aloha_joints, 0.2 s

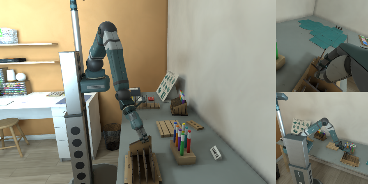R joints 71 50 110 -24 34, 281 -552 122, 39 -9 -92, -14 -99 4, 0, tips 15 41 124, 21 55 125, 4 55 125. Torso joints 748. Base. Camera 110 -1238 534, 19 95 -26, 98 -21 -2
[1.243, 0.871, 1.914, -0.426, 0.599, 0.00, 0.015, 0.041, 0.124, 0.021, 0.055, 0.125, 0.004, 0.055, 0.125, 0.748, 0.000, 0.000, 0.000]

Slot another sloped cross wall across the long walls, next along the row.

[1.244, 0.924, 1.893, -0.459, 0.599, 0.00, 0.017, 0.055, 0.119, 0.020, 0.045, 0.122, 0.004, 0.049, 0.122, 0.748, 0.000, 0.000, 0.000]
